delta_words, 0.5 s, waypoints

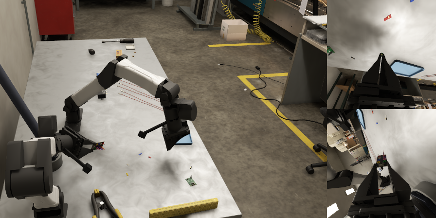R -221 757 944, 44 46 77, -37 87 -31, 29. L 59 829 1048, 24 97 5, -23 0 97, 4. Camera 865, 3 53 85, 100 -5 0

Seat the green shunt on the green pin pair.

R right 0 close 10 L left 40 down 4 away 24 tipaway 1 ccw 27 tipright 1 close 3
